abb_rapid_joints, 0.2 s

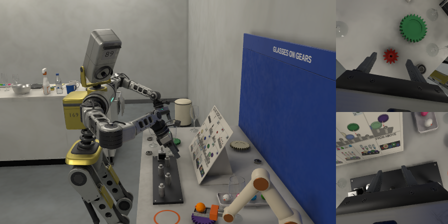R joints 87 67 -91 129 -121 73 65, 439 -240 144, 50 2 -87, 4 -100 0, 52. L joints 89 89 -108 115 -82 46 -32, 393 329 70, 31 -39 -87, -78 -63 1, 81. Torso joints 414. Base. Camera 383 -1530 769, 1 95 -31, 100 -2 -2
T_ROB_R: MoveAbsJ [86.8,67.1,-91.5,129.3,-120.8,73.3,64.9], vmax, fine, tool0;
T_ROB_R: g_MoveTo 51.7;
T_ROB_L: MoveAbsJ [88.8,88.5,-108.3,114.7,-82.0,46.0,-32.1], vmax, fine, tool0;
T_ROB_L: g_MoveTo 81.1;
Set_torso [413.7];
Set_base [0.0,0.0,0.0];

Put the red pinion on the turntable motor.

T_ROB_R: MoveAbsJ [86.8,67.0,-91.5,129.4,-120.9,73.4,65.1], vmax, fine, tool0;
T_ROB_L: MoveAbsJ [88.7,88.6,-108.3,114.7,-82.1,45.9,-32.3], vmax, fine, tool0;
Set_base [0.2,0.0,0.0];
